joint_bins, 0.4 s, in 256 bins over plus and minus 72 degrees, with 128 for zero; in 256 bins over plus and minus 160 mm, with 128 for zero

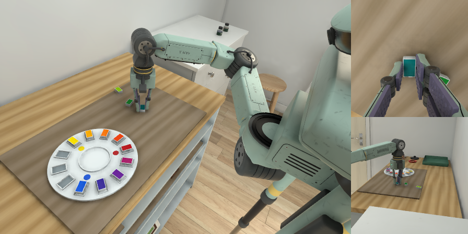R joints 62 103 -75 109 -72 100 -79, 669 -38 34, 0 0 -100, 77 64 0, 19. Torso joints 550. Base. Camera 274 431 543, 34 -66 -67, -82 -55 12

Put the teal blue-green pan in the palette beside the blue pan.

123 135 134 123 136 133 135 27 128 128 128 128
